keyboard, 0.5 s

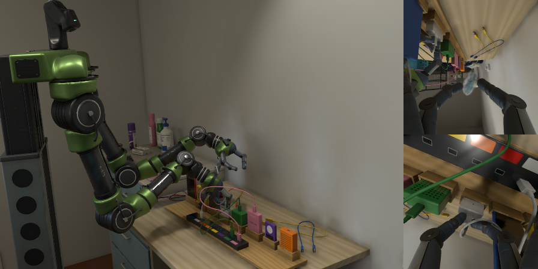R 54 658 1596, 40 89 20, -81 24 54, 53, tips 0 -16 147, 12 104 128, -12 5 141. L 124 536 1685, 42 53 -74, 90 -15 41, 66, tips 0 20 145, 12 -104 128, -12 -21 146. Base. Camera 748, -1 23 97, 100 5 0

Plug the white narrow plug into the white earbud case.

R> a1 r1 x15 L> x1
